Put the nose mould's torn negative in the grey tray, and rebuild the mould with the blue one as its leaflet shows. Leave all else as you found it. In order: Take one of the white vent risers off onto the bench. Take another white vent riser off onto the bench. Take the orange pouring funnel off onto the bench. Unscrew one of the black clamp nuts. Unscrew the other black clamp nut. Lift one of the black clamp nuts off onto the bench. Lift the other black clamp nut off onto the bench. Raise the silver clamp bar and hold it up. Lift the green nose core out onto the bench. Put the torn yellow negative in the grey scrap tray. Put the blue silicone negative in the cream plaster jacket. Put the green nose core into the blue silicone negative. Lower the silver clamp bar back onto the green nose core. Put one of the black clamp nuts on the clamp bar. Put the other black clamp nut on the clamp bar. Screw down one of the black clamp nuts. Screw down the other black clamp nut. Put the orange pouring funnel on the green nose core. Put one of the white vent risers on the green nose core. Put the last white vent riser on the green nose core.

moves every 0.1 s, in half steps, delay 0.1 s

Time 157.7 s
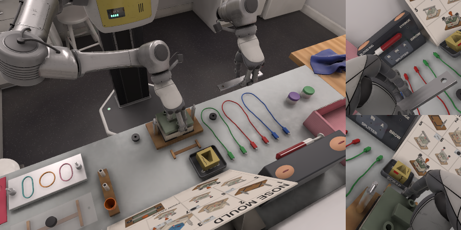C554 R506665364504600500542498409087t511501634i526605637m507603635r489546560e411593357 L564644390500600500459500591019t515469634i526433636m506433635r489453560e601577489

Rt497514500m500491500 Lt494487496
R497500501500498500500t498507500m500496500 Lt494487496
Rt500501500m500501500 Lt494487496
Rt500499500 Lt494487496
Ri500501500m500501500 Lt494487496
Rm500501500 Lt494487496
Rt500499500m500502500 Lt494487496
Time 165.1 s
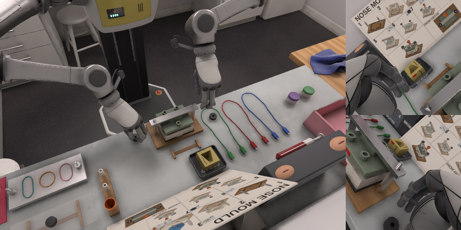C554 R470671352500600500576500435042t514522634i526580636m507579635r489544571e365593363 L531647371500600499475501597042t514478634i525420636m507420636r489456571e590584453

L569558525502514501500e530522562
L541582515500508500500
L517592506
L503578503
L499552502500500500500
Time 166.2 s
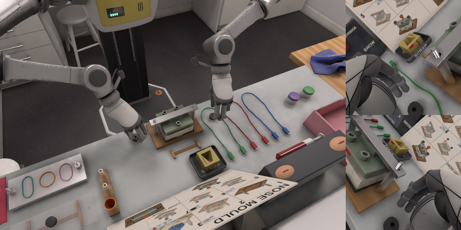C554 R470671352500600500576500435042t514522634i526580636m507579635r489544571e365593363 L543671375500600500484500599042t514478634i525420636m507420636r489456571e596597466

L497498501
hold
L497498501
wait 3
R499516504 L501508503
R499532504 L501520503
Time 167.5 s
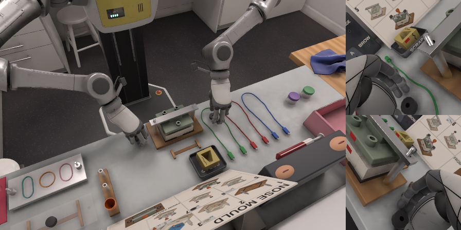C554 R470679352500600500576500435037t514524634i526577636m507578635r489544571e366599363 L543678375500600500484500599038t514477634i525423636m507422636r489456571e596601466

Rt501504500i500494500m500495500 Lt501494500i500506500m500506500
Rt501504500i500494500m500495500 L499498502t501494500i500506500m500506500
Rt501504500i500493500m500495500 Lt501495500i500506500m500506500
Rt500499500i500498499m500495500 Lt500500499i500501500m500503500
Rm500495500 Lt501494498i500503498m500503498r500500499
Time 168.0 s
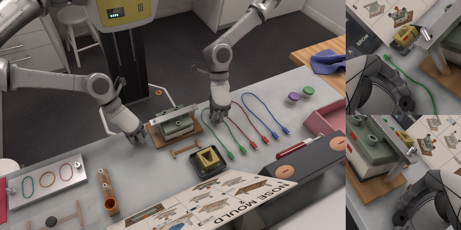C554 R469679352500600500576500435024t515530635i526569636m507570635r489544571e366599363 L543679376500600500484500599024t515471635i525431636m507430636r489456571e596603466

Rt501506499i499495499m500499500 Lt501487497i499505498m500504498r500500497
Rt502513497i499493499m500499499r500500498 Lt502483496i499507498m500506497
Rt502515496i499493498m500498498r500500497 Lt501485496r500500497
Rt501513497i499493498m500497498r500500497 Lt501486496i499508498m499507497r500500497
Rt501512497i499492497m500496498r500500497 Lt501486496r500500497
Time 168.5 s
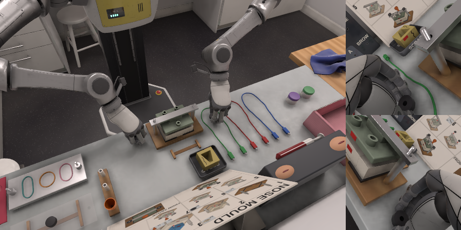C554 R469679352500600500576500435022t515530634i526568636m507569635r489544569e366599363 L543679376500600500484500599022t515469634i525432635m507431635r489456568e596603466

Rt501511498i499491498r500500497 Lt501486496r500500497
R499496502t501512497r500500497 L499496502t501486497r500499497
R499480502t501513497r500500497 L499480502t501486497r500499497
R499462502t501513497r500501497 L499458502t501486497r500499497
R499436502t501513497i498491497r500501497 L499430502t501486496r500499497
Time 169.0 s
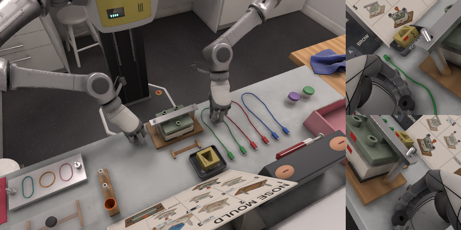C554 R469678352500600500576500435022t515530634i527568636m507568635r489544565e365599363 L543678376500600500484500599021t515469634i526432635m506431635r489456563e596602466

R499414502t501513497r500501497e499432502 L499410502t501486496
R504402501t501514497i498490497m500495499r500501498 L493398502t501486496r500499499
R511400504t502515496 L485396499500502500500t501486496r500499499
R527408508502496501500t502516496i498490497r500501499 L464410493501512498500t501486496e489438483
R544418508500494500500t502516496m500495498 L441426487501522498500t501486496
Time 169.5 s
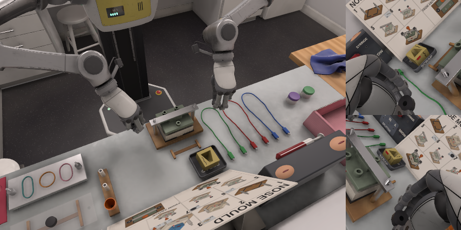C554 R471657353500600500576500435021t515530635i526567636m507568635r489546561e364583364 L542655375500600499484501599021t515469634i526432635m506431635r489454560e597587467

R567446510500490500500t502516496e561462486 L422456480500530500500t500486496
R577476511499488502500e578480480 L416480480500532500500t500486496
R562500512499492502500e566502482 L435502485500524500500t500486496
R537512509500496500500e536512488 L460512492500514500500t500486496
R515510506 L481510499t500486496
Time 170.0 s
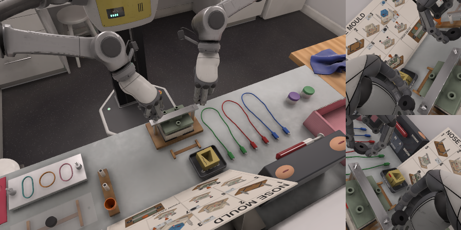C554 R486645355499600500581501441021t515531635i526568636m507568635r489546560e379575361 L524645371501600500507500600021t515469634i526432635m506431635r489454560e591580457

Lt500486496
L499498504499500502500t500486496
L499498502t500486496
Lt500486496
Lt500486496
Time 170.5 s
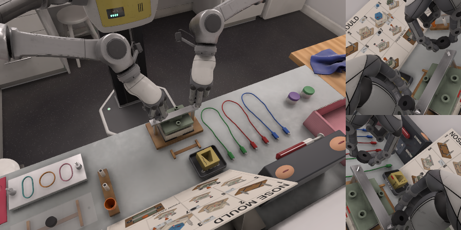C554 R488647355500600500581500442021t515530635i526568636m507568635r489546560e381576360 L522647370500600500510500599021t515469634i526432635m506431635r489454560e591582455

R497500501 Lt500486496
Lt500486496m501506498
Lt500486496
R497498501 Lt500486496
Lt500486497
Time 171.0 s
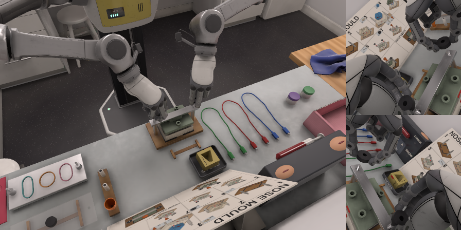C554 R488647355500600500581500442021t515530635i526568636m507568635r489546560e380576360 L522647370500600500510500599021t515469634i526432635m507431635r489454560e591582455

Rt502515496i498489496m499496498 Lt500486496
R499502502501500498500 L499502502t500486496
R499508504 L499510504t500486496
R497514503500500496500 L499514504t500486496
R497516503 L499516504t500486496
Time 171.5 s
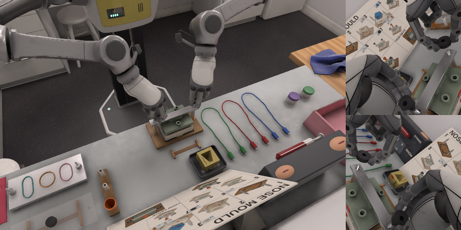C554 R488648355500600501581500442021t515530635i526567636m506568635r489546560e380577360 L522648370500600500510500600021t515469634i526432635m507431635r489454560e591582455

R497514501501500496500 L499516504t500486496
R499512502 L499514502t500486496
R499514502 L499514502t500486496
R499516502 L499516502t500486496
R499512502 L499514502t500486496
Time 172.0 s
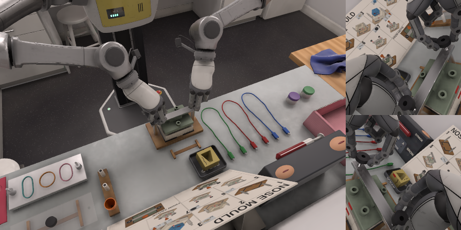C554 R488652355503600501581498442021t515530635i526567636m506568635r489546560e379582360 L522652371500600500510500599021t515469634i526432635m507431635r489454560e591586455

R499506502 Lt500486496
Lt500486497
Lt500486496
Lt500486497
R497498501500508500500 L499498502500520500500t500486496
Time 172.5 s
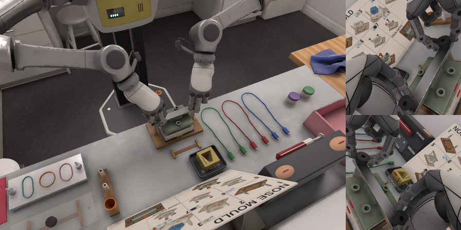C554 R488654355503600501581498442021t515530634i526567636m506568635r489546560e379583360 L522654371500600500510500599021t515469634i526432635m507431635r489454560e591587455

R497498501500520500500 L499500504501556498500t500486496
R499498502500530500500 L499500504501580498500t500486496e499450508
R499498502500532500500 L501500503502584501500t500486496m499507497
R499498502498532499500 L502500501501578503500t500487496
R497498501497532501500 L502498501499572502500t500487497
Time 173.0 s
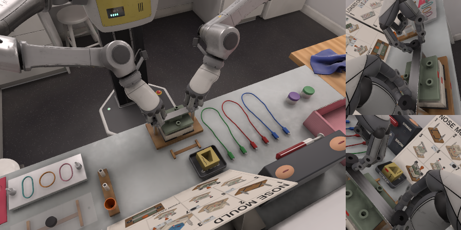C554 R488654355503600501567498426021t515531634i527567636m506568635r489546560e382585359 L522654371501600501562499578021t515469634i526432636m507431635r489454560e591578456

R499498502499532502500e532500495 L500498500500572500500t500487497m500507498
R499498502500532500500t502515496i497487496m500497499 L500498500500576500500t500487497
R499498502500532500500 L499498502500580500500t500487497
R499498502499534502500 L497498501502584501500t500487496i498509497
R499498502499534502500 L497498501503588499500t500487496
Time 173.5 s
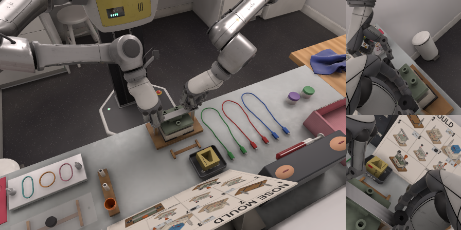C554 R488654355503600500542498409021t515531634i526568636m506568635r489546560e389586358 L522654371500600499598500521021t515468634i526432636m507430635r489454560e587580449

R497498501500534500500e537500497 L497498501503592499500t500487496e445538429
R497498503500534500500 L497498501501598498500t500487496
R497498503499534502500 L497498501501600498500t500487497i499508498e429522421
R499498502499534502500t501510498i498492498m500498500 L499498502503602499500t500491498i499505499m500505498
R499498502500534500500t500502500i500498500m500499500 L497498501501602498500t500498500i500501500m500501500e424508429
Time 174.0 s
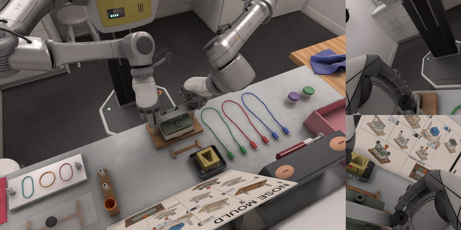C554 R488654355503600499511498401021t515531634i526568636m506568635r489546560e398587357 L522654371499600499579500439021t515469634i525432635m507431635r489454560e575589433

R499498504500530500500t500499500i500501500m500501500 L497498501501590496500t500501500i500499500m500499500
R499500504499514502500 L497498501501548496500
R499500502499486502500t500500499i500501499m500501499 L497498501501498498500i500499500m500499500
R501498503500442500500t500499500m500501500e444492501 L499498504501446498500t500500499i500499500m500499500e527498520
R499498502500408500500t499497500i500504500m500504500 L499498504501410498500t500503500i499496500m500496500
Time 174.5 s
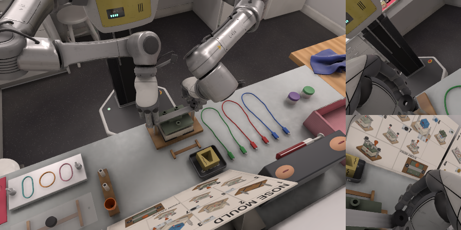C554 R488654355502600499505499400025t515529634i526570636m506569635r489546560e402588357 L522654371500600500549500413025t515471634i526430636m507429636r489454560e564591424

R497498503501394498500t499495500i499508500m500506501r500498504e397490509 L501498503500396500500t499505500i499494500m500495500r500502504e564496558
R497498501501392498500t500497500i499507500r500497507 L501498503499394502500t499504500i500495499r500501506
R499498502501394498500t500499500i499503500r500498508 L501496503497396501500t500501500i501498500r500501507e565482573
R499498502501396498500t500501500r500499506 L501498503497398501500r500501506
R499496502501400496500i500499500r500500504e484436513 L501498503497404503500r500501505e546462566
